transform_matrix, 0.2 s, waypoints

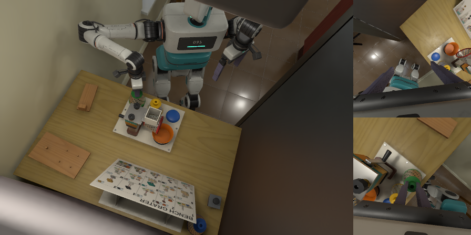R 344 -339 132, 0 0 -100, -100 -2 0, 26. L 400 60 359, 0 0 -100, 50 -87 0, 128. Base. Camera 944 -368 1171, -38 18 -91, 17 98 13
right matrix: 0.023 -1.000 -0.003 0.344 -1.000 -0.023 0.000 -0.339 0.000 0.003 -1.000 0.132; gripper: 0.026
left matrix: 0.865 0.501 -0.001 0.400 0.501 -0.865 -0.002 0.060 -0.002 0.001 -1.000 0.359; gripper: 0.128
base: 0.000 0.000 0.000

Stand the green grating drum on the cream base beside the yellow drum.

right matrix: 0.023 -1.000 -0.001 0.346 -1.000 -0.023 0.010 -0.339 -0.010 0.001 -1.000 0.129; gripper: 0.016
